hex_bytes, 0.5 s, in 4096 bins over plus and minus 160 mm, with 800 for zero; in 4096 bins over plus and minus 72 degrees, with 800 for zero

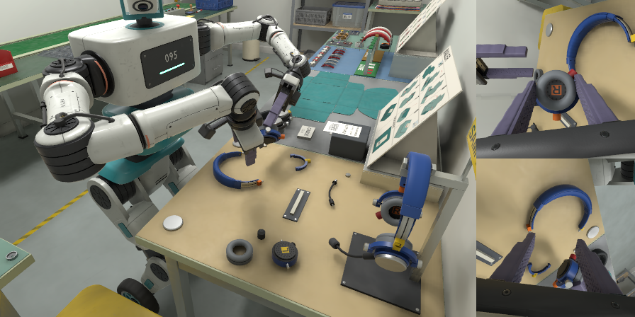R 11 449 704, 4 84 55, -41 -48 77, 65. L 79 455 828, -46 47 -75, -9 82 57, 61. Base. Camera 592, -1 56 83, 100 1 0

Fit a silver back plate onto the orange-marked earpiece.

DD26457709DD952AED7D2A5B3339589A28B5AD0A75800800800
